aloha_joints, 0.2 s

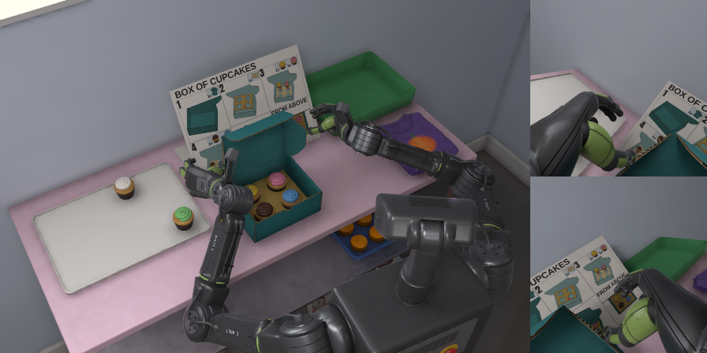R joints 74 35 -63 99 25 -68 126, 663 -111 207, 61 61 -50, 71 -70 2, 57, tips 15 11 124, 24 82 125, 6 83 125, -10 40 66, -22 39 60. L joints 49 27 -25 111 7 -88 106, 625 214 210, 75 -43 -50, -51 -86 -2, 57, tips 15 -11 124, 24 -83 125, 7 -82 125, -10 -40 67, -21 -39 60. Torso joints 363. Base. Camera -489 535 1422, 62 -27 -74, -41 -91 -1
[0.854, 0.475, -0.439, 1.937, 0.117, -1.533, 1.851, 0.59, 0.015, -0.011, 0.124, 0.024, -0.083, 0.125, 0.007, -0.082, 0.125, -0.010, -0.040, 0.067, -0.021, -0.039, 0.060, 1.295, 0.614, -1.091, 1.723, 0.444, -1.194, 2.195, 0.59, 0.015, 0.011, 0.124, 0.024, 0.082, 0.125, 0.006, 0.083, 0.125, -0.010, 0.040, 0.066, -0.022, 0.039, 0.060, 0.363, 0.000, 0.000, 0.000]

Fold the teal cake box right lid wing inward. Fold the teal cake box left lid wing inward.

[0.867, 0.519, -0.418, 1.882, 0.363, -1.348, 1.664, 0.65, 0.017, -0.005, 0.124, 0.024, -0.082, 0.126, 0.007, -0.082, 0.125, -0.010, -0.040, 0.066, -0.021, -0.039, 0.060, 1.336, 0.644, -1.132, 1.654, 0.654, -0.935, 1.950, 0.66, 0.017, 0.004, 0.124, 0.024, 0.082, 0.125, 0.006, 0.083, 0.125, -0.010, 0.040, 0.065, -0.021, 0.039, 0.060, 0.362, 0.000, 0.000, 0.000]
